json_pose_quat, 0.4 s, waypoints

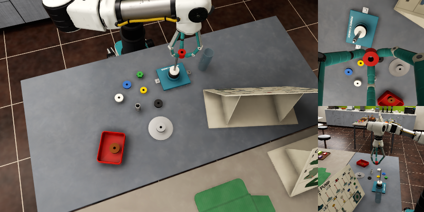R 530 9 1083, 1 0 -100, 92 -39 1, 23, tips 0 -18 199, 16 9 199, -15 9 199. Base. Camera 934 -310 1791, -32 19 -93, 43 90 4
{"arm": {"position": [0.530, 0.009, 1.083], "rotation": [0.002, 0.834, 0.551, 0.003], "gripper": 0.023, "thumb": [0.000, -0.018, 0.199], "index": [0.016, 0.009, 0.199], "middle": [-0.015, 0.009, 0.199]}, "base": [0.000, 0.000, 0.000]}

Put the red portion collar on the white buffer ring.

{"arm": {"position": [0.489, 0.022, 1.057], "rotation": [-0.001, 0.834, 0.551, -0.001], "gripper": 0.009, "thumb": [0.000, -0.005, 0.194], "index": [0.001, 0.000, 0.193], "middle": [0.000, -0.001, 0.193]}}
